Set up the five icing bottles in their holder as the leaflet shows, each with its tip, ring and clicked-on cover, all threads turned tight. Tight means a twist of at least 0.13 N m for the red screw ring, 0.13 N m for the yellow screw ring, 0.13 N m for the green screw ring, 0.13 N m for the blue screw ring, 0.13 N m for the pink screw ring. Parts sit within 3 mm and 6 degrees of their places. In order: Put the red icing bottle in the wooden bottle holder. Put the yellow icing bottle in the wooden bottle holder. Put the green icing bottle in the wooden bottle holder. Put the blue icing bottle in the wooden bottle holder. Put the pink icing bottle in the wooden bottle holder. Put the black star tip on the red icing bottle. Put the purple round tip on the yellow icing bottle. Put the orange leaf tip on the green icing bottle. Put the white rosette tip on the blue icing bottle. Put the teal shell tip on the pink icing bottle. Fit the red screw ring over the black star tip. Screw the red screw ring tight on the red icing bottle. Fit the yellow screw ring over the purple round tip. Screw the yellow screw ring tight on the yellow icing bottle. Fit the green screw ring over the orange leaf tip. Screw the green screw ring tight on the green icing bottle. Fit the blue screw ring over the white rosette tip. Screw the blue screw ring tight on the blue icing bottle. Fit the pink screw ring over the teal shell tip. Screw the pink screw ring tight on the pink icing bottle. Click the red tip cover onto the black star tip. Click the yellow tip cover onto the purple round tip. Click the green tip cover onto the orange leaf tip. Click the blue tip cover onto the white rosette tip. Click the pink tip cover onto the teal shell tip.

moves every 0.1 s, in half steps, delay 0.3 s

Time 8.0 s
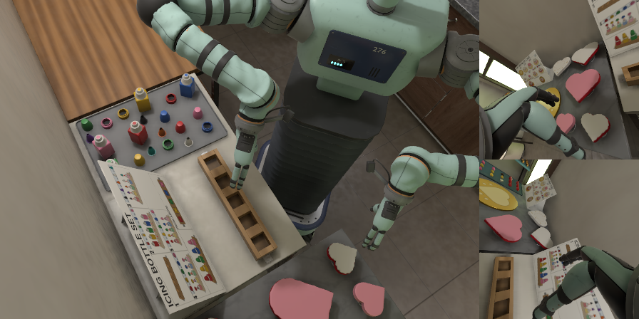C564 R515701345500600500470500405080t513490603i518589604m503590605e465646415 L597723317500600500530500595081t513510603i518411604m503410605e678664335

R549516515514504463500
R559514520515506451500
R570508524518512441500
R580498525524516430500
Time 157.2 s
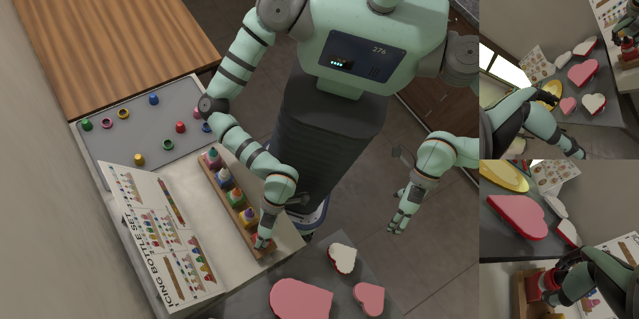C564 R534757318499600501473500404045t513510604i517568605m503568605e496717399 L614723327500600500530500595081t513510603i518411604m503410605e694660346

R496494502500406496500
R496494502500406498500
R496494500500406498500
R498494500502404498500
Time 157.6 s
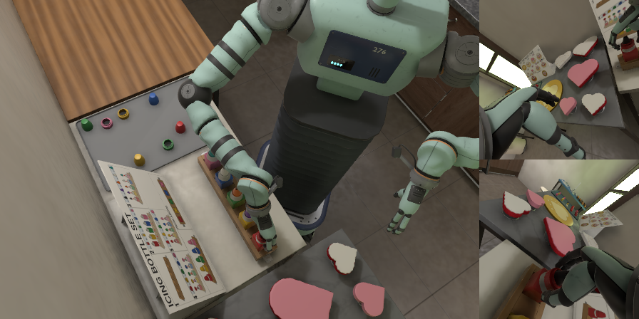C564 R534757319499600501544501410045t513510604i517568605m503568605e483705400 L614723327500600500530500595081t513510603i518411604m503410605e694660346

R502494500500426496500
R502494500500464496500
hold
R500496504
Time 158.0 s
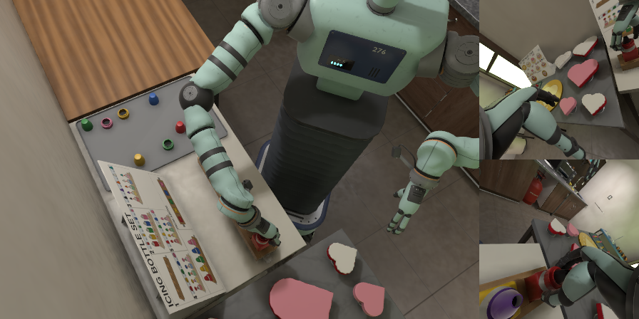C564 R533757319499600500592501460045t513510604i517568605m503568605e485700393 L614723327500600500530500595081t513510603i518411604m503410605e694660346

hold
hold
hold
hold
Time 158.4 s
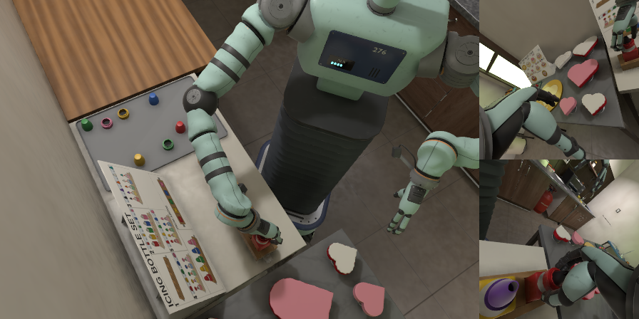C564 R534757319500600500595500468045t513510604i517568605m503568605e487700391 L614723327500600500530500595081t513510603i518411604m503410605e694660346

hold
Rt500506500i500494500m500495500
Rt500512500i500489500m500489500
Ri500489500m500488500
Rt500506499i500497499m500499499
Rt501516496i500491497m500498498
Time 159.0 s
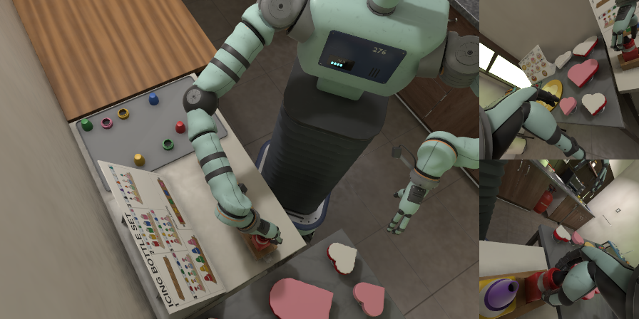C564 R534757319500600500595500468039t513513604i517565605m503566605e487700391 L614723327500600500530500595081t513510603i518411604m503410605e694660346

Rt502527491i500484495m500494497
R500498502500522500500t502527491i499483495m500492497
R500500502500562502500t503528490i499480494m501489497
R498500504500586502500t503527491e468500534
R500502504498594500500
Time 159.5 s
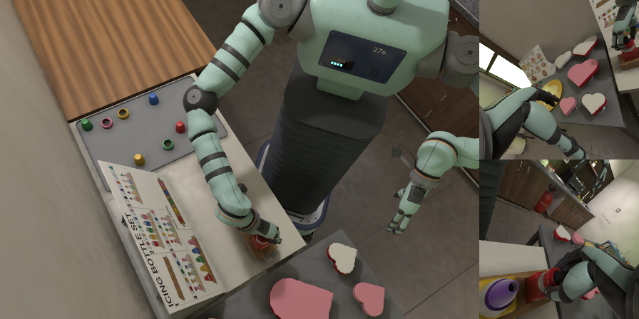C564 R533757319500600500595500468030t513519604i518561605m503562605e487700391 L615723327500600500530500595081t513510603i518411604m503410605e694660346

R500502502498596498500
R500502502500594498500
R500502500500596500500
R500502500498598502500
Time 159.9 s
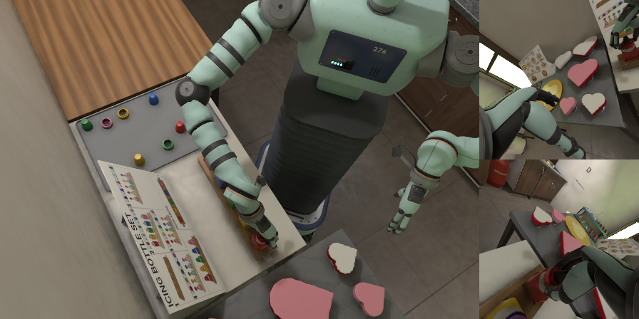C564 R534757319499600501562502422030t512519604i518561605m504562605e481700397 L615723327500600500530500595081t513510603i518411604m503410605e694660346

R500502502498596502500
R498502500500596502500t505528490
R498502500500596502500
R498502502500596502500
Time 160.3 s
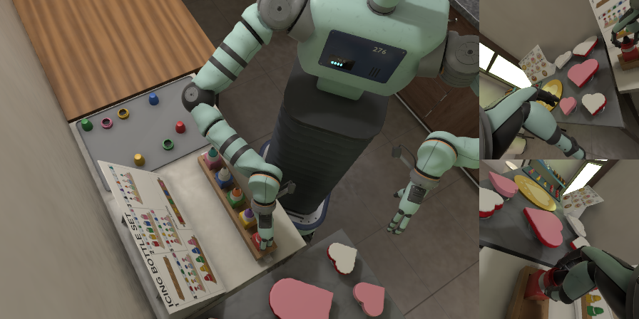C564 R534757319501600501494501400029t512519604i518560605m504562605e487708399 L615723327500600500530500595081t513510603i518411604m503410605e694660346

R498502502500596502500
R498500500502596502500
R500502502502574504500
R502502504500534504500
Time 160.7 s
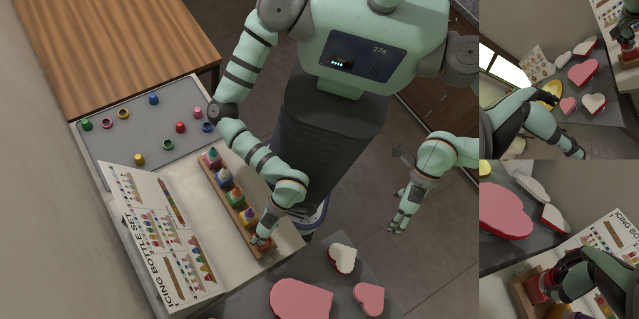C564 R534757318502600500429501430029t514519604i518560605m504561605e505719395 L615723327500600500530500595081t513510603i518411604m503410605e694660346

R500502504500510502500
hold
hold
Rt501515496i499490498m500495499
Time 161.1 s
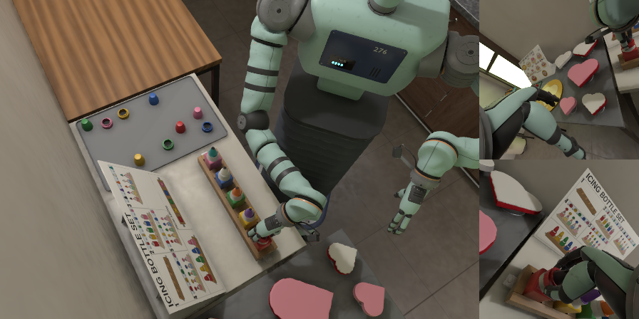C564 R534757318501600500403501474029t514519604i518560605m504561605e524723391 L615723327500600500530500595081t513510603i518411604m503410605e694660346

Rt499500500i500499500m500499500
Rt500499500i500501500m500501500
Rt500499500i500501500m500502500
Rt500499500i500502500m500502500
Rt500498500i500502500m500503500
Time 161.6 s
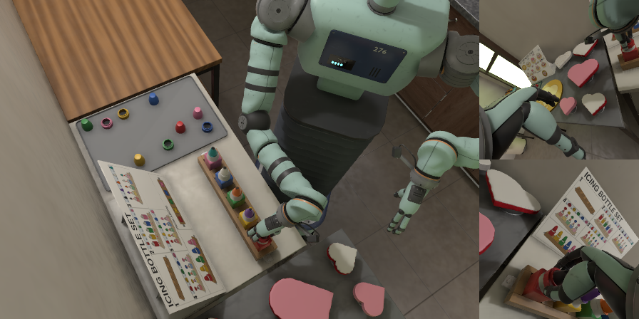C564 R534757318500600500403500475031t513517604i518561605m504562605e524723391 L615723327500600500530500595081t513510603i518411604m503410605e694660346

Rt500493500i500507500m500506500
R498496504t500494500i500506500m500504500
Rt500496500i500503500
Rt500499500
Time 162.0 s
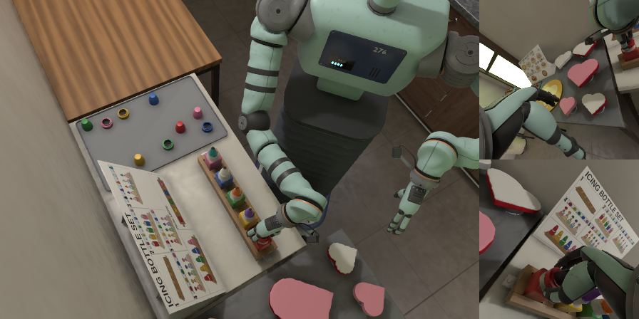C564 R534758318500600500403500475036t513515604i518563605m504564605e524723391 L615723327500600500530500595081t513510603i518411604m503410605e694660346

R498496502500476500500
R500494502500436500500e415486511
R498494504500410500500
R496496504500400498500
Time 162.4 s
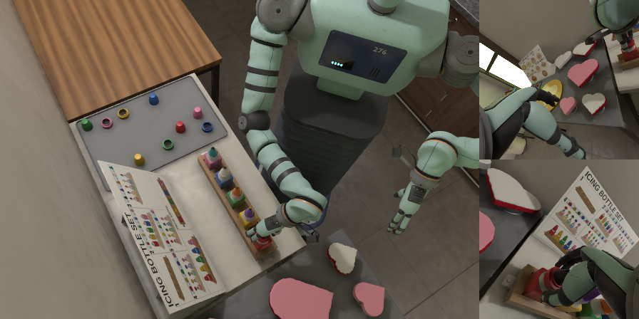C564 R534758318500600500403501475045t513510604i518568605m504568605e524723391 L615723327500600500530500595081t513510603i518411604m503410605e694660346

R498498504500398498500
R500496506502400498500
R500496504502400498500e417442515
R500496504500398498500
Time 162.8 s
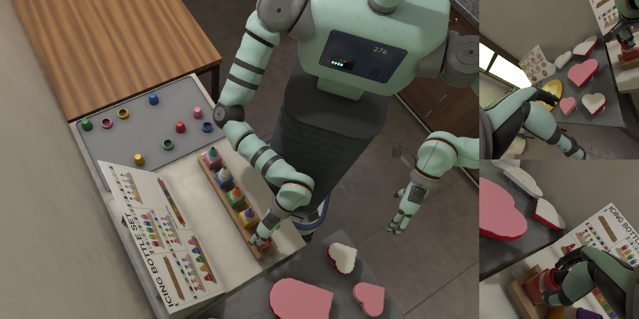C564 R534758318500600500434500425045t513510604i518568605m504568605e503718395 L615723327500600500530500595081t513510603i518411604m503410605e694660346

R498496504500398498500
R496494502502398496500
R496494502502400496500
R496494500500402498500
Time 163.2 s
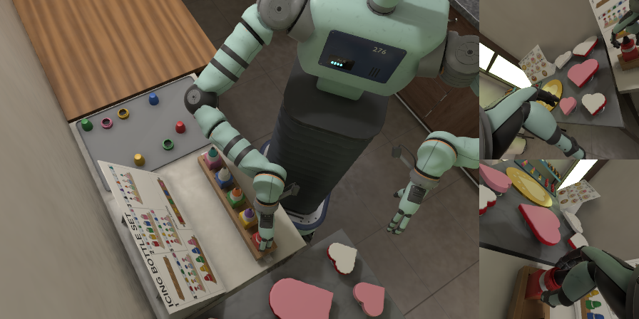C564 R534758319499600501506501400045t513510604i518568605m504568605e485707399 L615723327500600500530500595081t513510603i518411604m503410605e694660346

R498494500500400498500
R500492500500400496500
R502494502500422496500
R502494502500462498500
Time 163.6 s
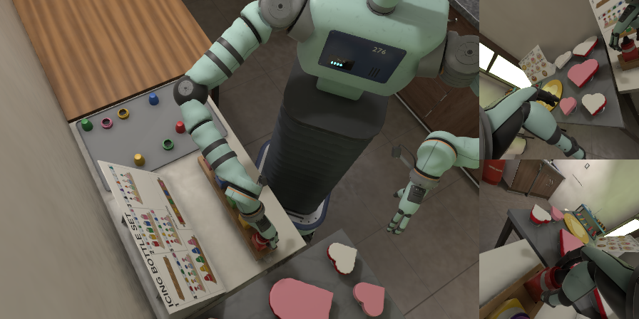C564 R533758319498600501573502432045t513510604i518568605m504568605e481697395 L614723327500600500530500595081t513510603i518411604m503410605e694660346

hold
hold
hold
hold
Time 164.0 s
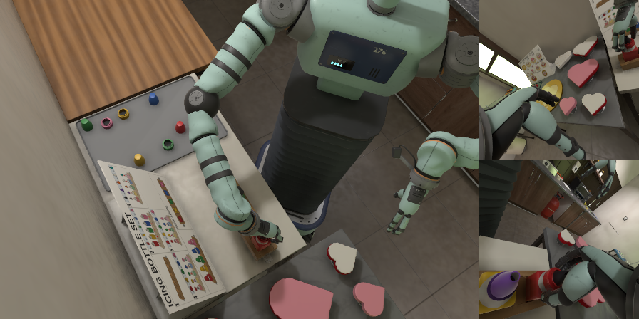C564 R534757319500600500598500480045t513510604i518568605m504568605e489698389 L615723326500600500530500595081t513510603i518411604m503410605e694660346

hold
hold
Rt500506500i500494500m500495500
Rt500512500i500489500m500489500
Rt499512500i500489500m500488500
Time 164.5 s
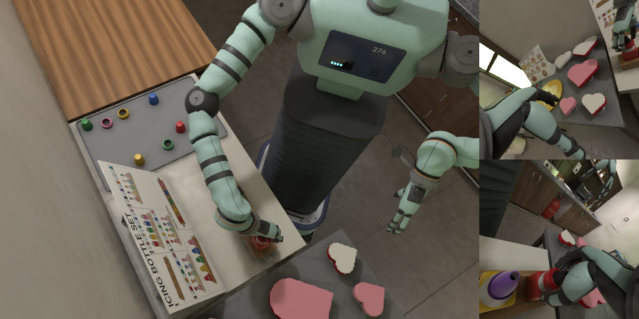C564 R534757319500600500598501480045t513510604i518568605m504568605e489698388 L614723327500600500530500595081t513510603i518411604m503410605e694660346

Rt500507499i499496500m500498500
Rt501517495i499491497m500497498
Rt502528491i499485495m500493497
R500500502500522500500t502528491i499483495m500491497
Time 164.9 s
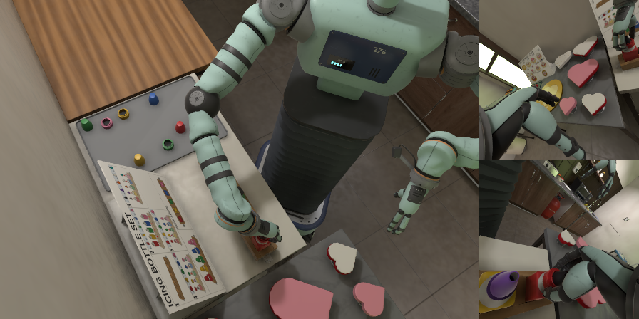C564 R534757319500600500598501480032t513516605i518560606m503561606e489698388 L615723327500600500530500595081t513510603i518411604m503410605e694660346

R500500502500564500500t503528490i499480494m500489496
R498502504500592502500
R498502504498600500500m501489497e466492532
R500504502498600498500t502528490
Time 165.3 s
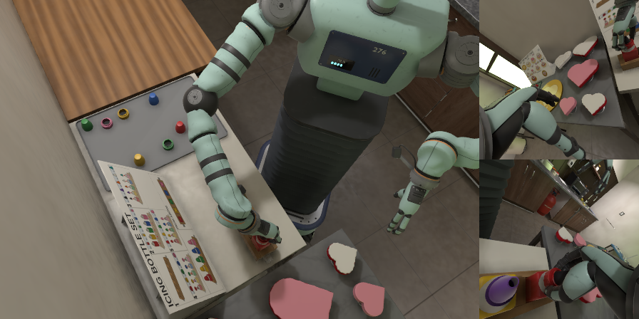C564 R534757319499600501594501466029t513519604i518561605m503562605e488698389 L615723327500600500530500595081t513510603i518411604m503410605e694660346

R502504502500600498500
R502502500500602500500
R502502500498604500500
R500504500498604500500
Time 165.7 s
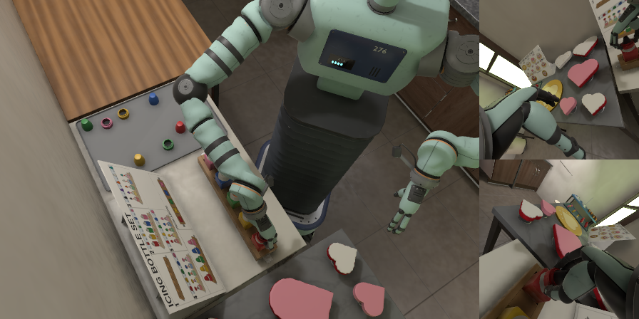C564 R534758319499600502546502411029t513519604i518561605m503562605e480697396 L615723327500600500530500595081t513510603i518411604m503410605e694660346

R500502500498604502500
R500502500500596502500
R500502502500580502500
R498502502500566502500
